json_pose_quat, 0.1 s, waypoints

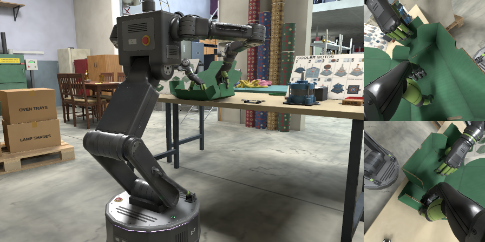R 432 -226 859, -6 -34 -94, 18 92 -35, 10, tips 14 32 125, 21 57 125, 4 58 125, -13 58 122, -28 57 110. L 474 -12 800, 1 5 -100, -2 100 5, 57, tips 15 -11 125, 21 -83 126, 4 -83 125, -13 -83 122, -28 -85 109. Base. Camera -1125 -916 968, 83 53 -18, 54 -84 -1
{"right": {"position": [0.432, -0.226, 0.859], "rotation": [0.015, -0.094, -0.980, 0.176], "gripper": 0.010, "thumb": [0.014, 0.032, 0.125], "index": [0.021, 0.057, 0.125], "middle": [0.004, 0.058, 0.125], "ring": [-0.013, 0.058, 0.122], "little": [-0.028, 0.057, 0.110]}, "left": {"position": [0.474, -0.012, 0.800], "rotation": [0.006, -0.008, 1.000, 0.027], "gripper": 0.057, "thumb": [0.015, -0.011, 0.125], "index": [0.021, -0.083, 0.126], "middle": [0.004, -0.083, 0.125], "ring": [-0.013, -0.083, 0.122], "little": [-0.028, -0.085, 0.109]}, "base": [0.000, 0.000, 0.000]}

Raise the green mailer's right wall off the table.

{"right": {"position": [0.432, -0.232, 0.871], "rotation": [0.009, -0.095, -0.990, 0.106], "gripper": 0.050, "thumb": [0.015, 0.010, 0.123], "index": [0.021, 0.076, 0.125], "middle": [0.004, 0.077, 0.125], "ring": [-0.013, 0.074, 0.122], "little": [-0.029, 0.076, 0.110]}, "left": {"position": [0.471, -0.007, 0.782], "rotation": [0.002, -0.003, 0.999, 0.048], "gripper": 0.062, "index": [0.022, -0.092, 0.126], "middle": [0.003, -0.083, 0.126]}, "base": [0.000, 0.000, 0.001]}
